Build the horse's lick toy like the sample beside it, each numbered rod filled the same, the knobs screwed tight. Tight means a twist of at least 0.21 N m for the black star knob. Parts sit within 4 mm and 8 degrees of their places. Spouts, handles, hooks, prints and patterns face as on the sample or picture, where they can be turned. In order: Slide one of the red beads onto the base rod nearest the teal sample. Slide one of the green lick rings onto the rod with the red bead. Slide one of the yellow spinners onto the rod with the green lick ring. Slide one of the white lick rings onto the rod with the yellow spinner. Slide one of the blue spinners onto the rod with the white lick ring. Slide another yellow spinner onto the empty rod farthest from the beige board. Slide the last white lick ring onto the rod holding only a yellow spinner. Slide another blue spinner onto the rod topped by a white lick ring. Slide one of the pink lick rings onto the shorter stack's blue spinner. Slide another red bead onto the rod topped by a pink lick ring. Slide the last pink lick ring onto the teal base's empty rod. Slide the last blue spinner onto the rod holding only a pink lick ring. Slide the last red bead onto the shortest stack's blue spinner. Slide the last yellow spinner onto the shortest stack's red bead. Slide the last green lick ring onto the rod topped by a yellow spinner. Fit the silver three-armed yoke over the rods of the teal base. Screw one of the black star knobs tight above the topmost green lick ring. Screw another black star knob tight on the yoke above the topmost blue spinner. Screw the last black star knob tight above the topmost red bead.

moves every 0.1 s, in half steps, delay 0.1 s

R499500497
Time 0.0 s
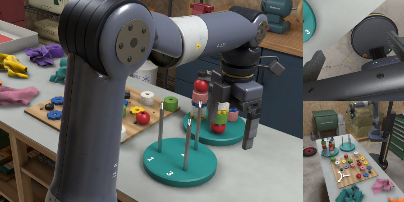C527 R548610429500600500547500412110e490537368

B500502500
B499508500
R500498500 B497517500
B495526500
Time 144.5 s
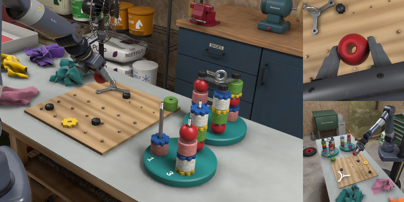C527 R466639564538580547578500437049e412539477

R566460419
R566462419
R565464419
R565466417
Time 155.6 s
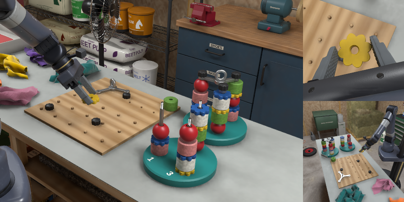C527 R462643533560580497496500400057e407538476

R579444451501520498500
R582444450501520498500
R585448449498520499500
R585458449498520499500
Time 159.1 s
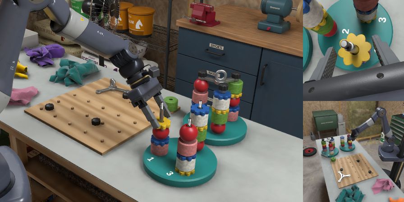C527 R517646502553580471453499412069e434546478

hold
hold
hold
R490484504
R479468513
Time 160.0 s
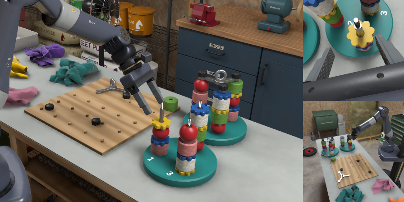C527 R511638512554580473456500410074e428543478

R511526602500482500500
R515534604500482500500
R516536607500480500500
R514534606502480501500
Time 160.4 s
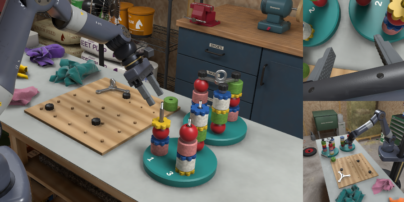C527 R513644535557580480468499405070e432550490

R516536607502480501500
R517536605501480498500
R516536607501480498500
R515534604502480501500
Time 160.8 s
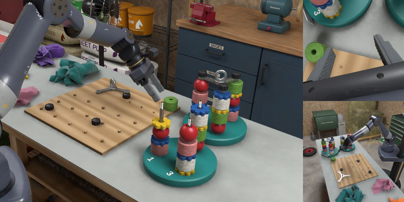C527 R516652558559580488482499402070e437561503

R515532599502482501500
R513528588501484498500
R509520562501488498500
R504510536503492499500
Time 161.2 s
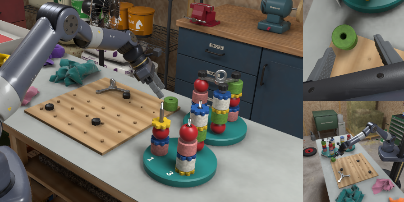C527 R518659579560580496495498400070e441576515

R502502516
R501500503500498500500
hold
hold
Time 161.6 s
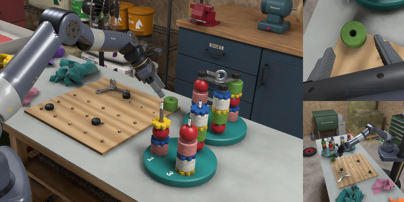C527 R519660583560580498498499400070e442580518

hold
hold
hold
R500496496
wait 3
R510512498
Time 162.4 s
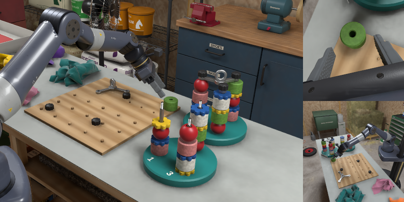C527 R519660583560580498498499400070e442580518

R521528496
R535544495
R539550495
R532544496
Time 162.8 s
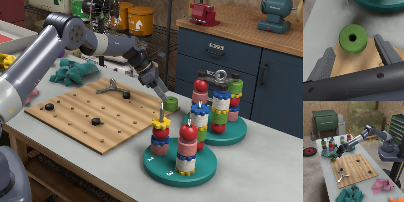C527 R524666582560580498497499400070e445585519

R519526497
R508508497
hold
R499498497
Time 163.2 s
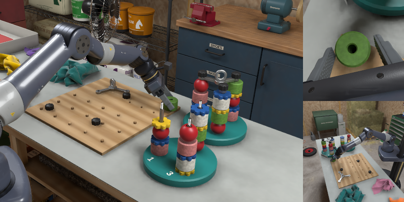C527 R529673582560580498497499400070e448591520

R499498497502500501460
R499498497502500501460
R499498497500500500460
R499498497500500500460
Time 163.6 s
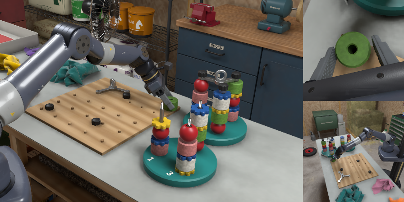C527 R529673582560580498497500400059e448591520

R499498497500500500490
R499498497500500500490
R499498497500500500490
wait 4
R499478497
R500454496
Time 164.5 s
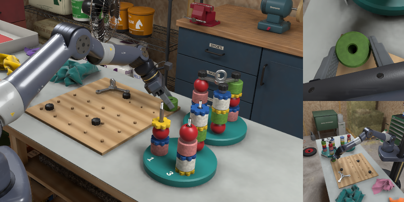C527 R529673582560580498497500400054e448591520

R499424482
R495406465
R490404441500502500500
R487418423
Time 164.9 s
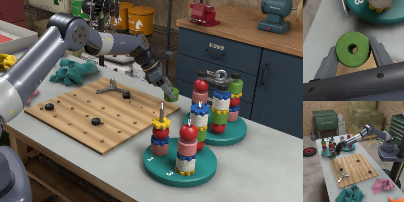C527 R528659579560580498498500400054e446581515

R485426411500504500500
R484434409
R485434407
R486434405500502500500
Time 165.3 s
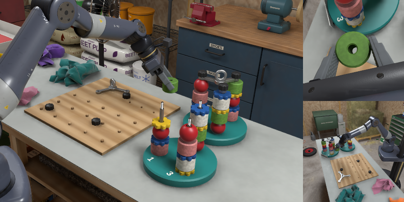C527 R526643561560580497496500400054e441562502

R486436405500504500500
R484438404
R484442400500504500500
R484450398
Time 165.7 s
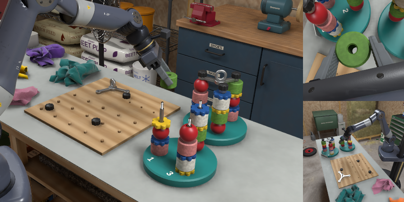C527 R523629541560580497494500400054e433548486

R483466395498504499500
R484478393
R484490398500502500500
R484496404500502500500
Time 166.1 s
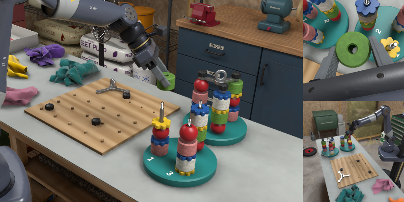C527 R520621518560580495492500400054e424540472

R488500430
R493500460500502500500
R497500481
hold
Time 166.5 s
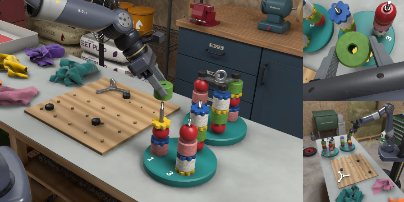C527 R517621503560580494491500400054e418537464

hold
hold
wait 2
R500500500
hold
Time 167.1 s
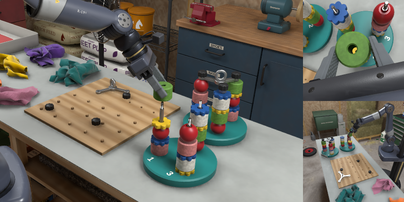C527 R517621502560580494491500400054e418537464

hold
hold
R498508499
R498520499
R499528497
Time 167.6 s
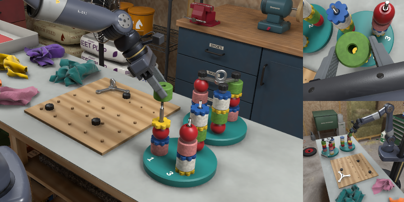C527 R517622503560580494490500400054e418537464

R499532497
R499536497
R500538500
R498544499
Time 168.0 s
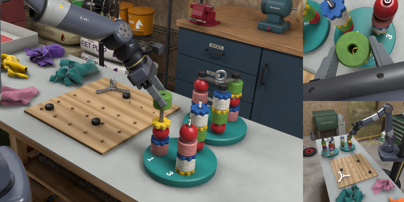C527 R517629503560580494491500400054e421538466

R498548499
R499540497
R499526497499500502517
R499510497
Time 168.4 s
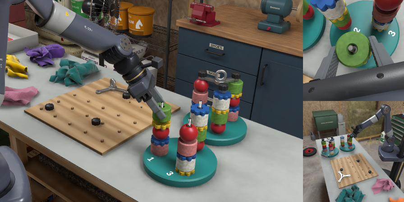C527 R517640503560580494491500400054e426540469

hold
hold
hold
hold
R489484500
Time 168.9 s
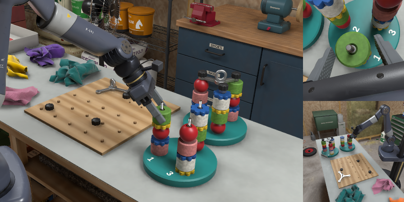C527 R517641503559580494491499400071e427540470

R475466503
R456446512500496500500
R440434525500490500463
R438442545502478501500
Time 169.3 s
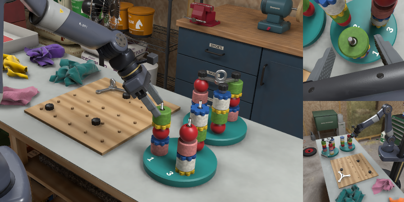C527 R512634504559580494492499400071e420538467

R443462567501464503500
R455492585498452504500
R467514594498448504500
R474526598500446504500
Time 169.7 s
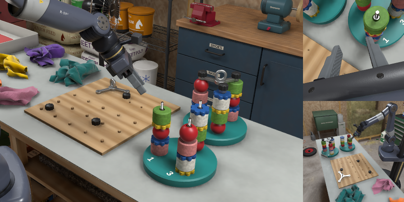C527 R500626518558581509517499401039e411536463

R476532598500444504500
R477534597498444504500
R477534597498444504500
R477532595498444504500
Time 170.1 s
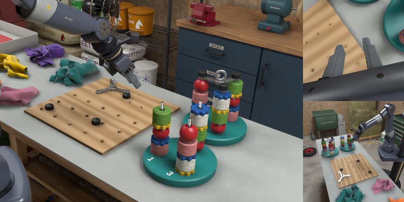C527 R494632539547583530554499416034e416538470

R476532594498444504500
R474534593498444504500
R475532591499446502500
R474532593499446502500
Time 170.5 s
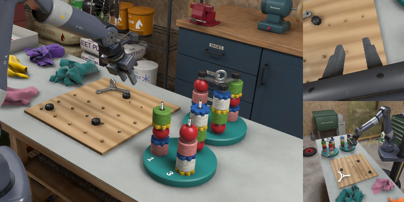C527 R488639559529585544584499445034e424543480

R475532591497446501500
R473534589497444501500
R474532587497444501500
R474532587497444501500
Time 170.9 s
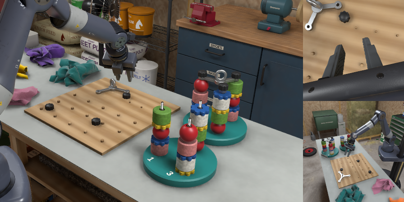C527 R482647580509586550599500484034e432551493

R472532586497446501500
R473530584498446499500
R473530584498446499500
R478528578498450499500
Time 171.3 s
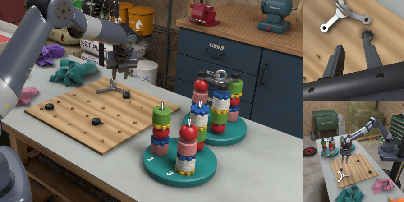C527 R476654599487587547597500525034e439567508

R479524569498456499500
R486514548499468497500
R491506527501480498500
R495500511
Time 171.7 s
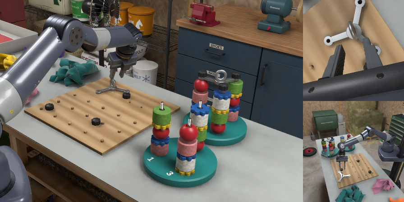C527 R472660614474589538583501555034e443587521

hold
hold
R501498498
hold
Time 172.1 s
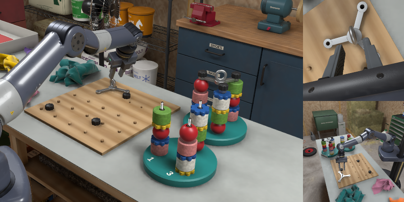C527 R471661616473589537581500558034e444590523

R498500499
R494512504
R490526509
R487542516
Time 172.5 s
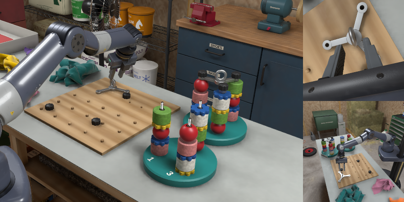C527 R470663617473589538581500558034e443591523

R483550521
R484542517
R492526510
R497508503
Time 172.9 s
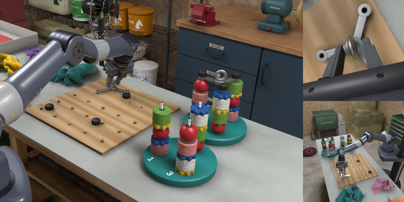C527 R467672621473589537581500558034e443599527

R498502499
hold
R500498496500500500466
hold
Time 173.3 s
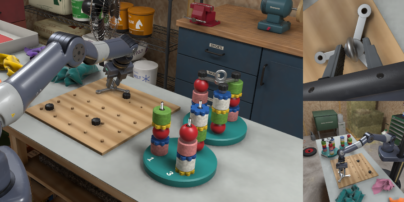C527 R467673621473589538581500558034e443600527

hold
hold
hold
hold
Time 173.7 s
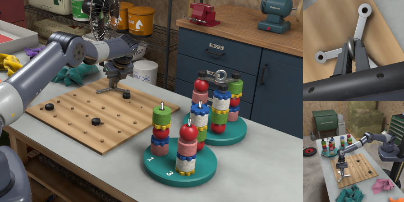C527 R467673621473589537581500558009e443600527

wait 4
R499496497
hold
hold
R499478497
R500456496
R505432487502506501500
R511420479502514501500
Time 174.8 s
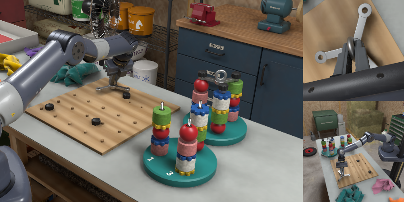C527 R467669621473589537581500558009e442598527

R519430465500524500500
R523454455498532499500
R525468450500536500500
R526474448500536500500
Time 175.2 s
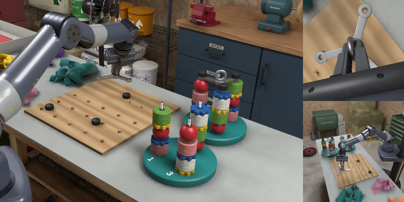C527 R471656615480589542590500543009e441582520

R529476447500536500500
R529478447500538500500
R529478447500538500500
R529476447500538500500
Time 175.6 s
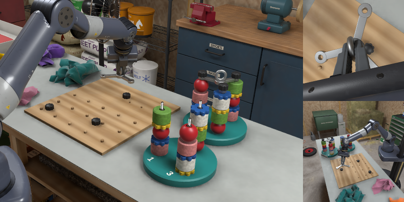C527 R478651604492588546599500517009e438568510

R530476445498538499500
R529476447498536499500
R530476445500536500500
R528478444500538500500
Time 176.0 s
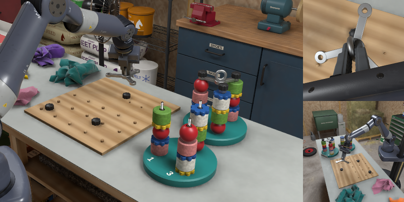C527 R485646591507589546599500484009e435558500

R528478444500538500500
R530476445500536500500
R530476445500536500500
R528476444500538500500
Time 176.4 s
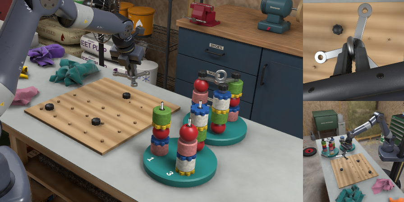C527 R491642581518589543592500461009e433553495

R526478444500538500500
R529476443498538499500
R528476444498538499500
R528478444500538500500
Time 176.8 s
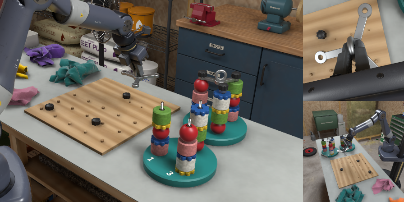C527 R498637570530589536577500436009e431549489

R527478442500538500500
R527476442501538498500
R526476444501538498500
R526478444500538500500
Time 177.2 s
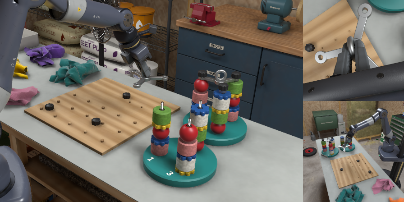C527 R504632558539588526556500417009e429546485

R526478444500538500500
R527478442500536500500
R527478442500536500500
R526478444500538500500
